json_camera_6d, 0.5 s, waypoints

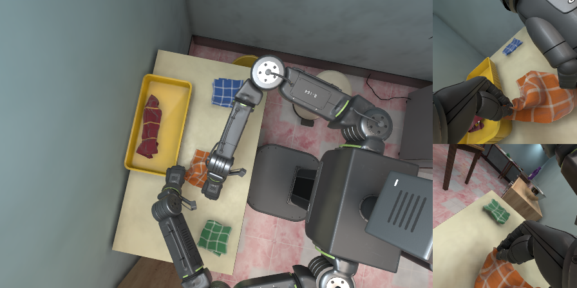R -3 170 902, 0 8 100, -30 95 -8, 0, tips 12 32 106, 18 43 106, 3 41 106, -10 38 102, -23 39 92. L -128 115 908, 0 8 100, -9 99 -8, 0, tips 11 -33 105, 18 -40 105, 3 -40 106, -10 -38 102, -23 -40 92. Base. Camera 995, 0 -8 -100
{"right": {"position": [-0.003, 0.170, 0.902], "rotation": [0.954, 0.298, -0.023, -0.299, 0.951, -0.078], "gripper": 0.000, "thumb": [0.012, 0.032, 0.106], "index": [0.018, 0.043, 0.106], "middle": [0.003, 0.041, 0.106], "ring": [-0.010, 0.038, 0.102], "little": [-0.023, 0.039, 0.092]}, "left": {"position": [-0.128, 0.115, 0.908], "rotation": [0.996, 0.088, -0.012, -0.088, 0.993, -0.080], "gripper": 0.000, "thumb": [0.011, -0.033, 0.105], "index": [0.018, -0.040, 0.105], "middle": [0.003, -0.040, 0.106], "ring": [-0.010, -0.038, 0.102], "little": [-0.023, -0.040, 0.092]}, "base": [0.000, 0.000, 0.000]}

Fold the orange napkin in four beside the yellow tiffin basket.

{"right": {"position": [0.013, 0.173, 0.882], "rotation": [0.954, 0.298, -0.025, -0.299, 0.951, -0.078], "gripper": 0.000, "thumb": [0.016, 0.066, 0.088], "index": [0.016, 0.024, 0.097], "middle": [0.004, 0.032, 0.101], "ring": [-0.010, 0.039, 0.102], "little": [-0.023, 0.040, 0.092]}, "left": {"position": [-0.127, 0.119, 0.885], "rotation": [0.991, 0.131, -0.010, -0.131, 0.988, -0.079], "gripper": 0.000, "thumb": [0.017, -0.064, 0.088], "index": [0.015, -0.024, 0.097], "middle": [0.004, -0.030, 0.101], "ring": [-0.010, -0.038, 0.102], "little": [-0.023, -0.040, 0.092]}, "base": [0.000, 0.000, 0.000]}
